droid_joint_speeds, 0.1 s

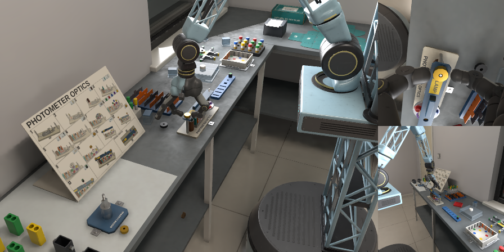R joints -2 29 16 123 -15 30 28, 577 141 92, 0 0 -100, 100 2 0, 30, tips 0 -28 158, 30 108 169, 0 25 160, -30 106 170. Torso joints 493. Base. Camera 255 1297 888, 22 -79 -58, -97 -25 -1

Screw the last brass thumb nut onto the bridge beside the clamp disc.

[-0.03, -0.12, 0.06, -0.05, 0.07, 0.16, 0.01, 0.81, 0.000, 0.000, 0.000, 0.000, 0.036, -0.029, 0.000, 0.000, 0.000, 0.000, 0.065, -0.048, 0.000, 0.000, 0.000, 0.00]
